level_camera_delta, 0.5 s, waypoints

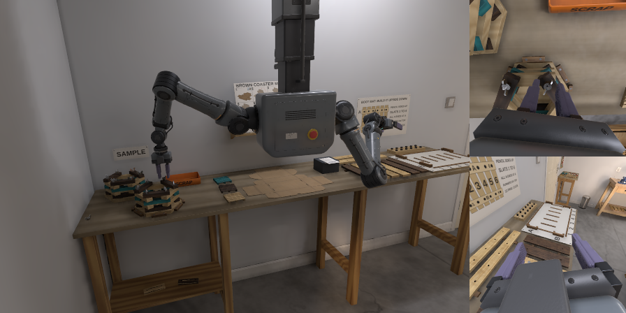R 898 343 1635, 79 36 49, 59 -25 -77, 94. L -389 485 1384, 0 100 0, 100 0 5, 33. Base. Camera 620, -1 28 96, 100 5 0

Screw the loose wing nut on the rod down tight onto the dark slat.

R500500500 L523501528500495500500 B500500500
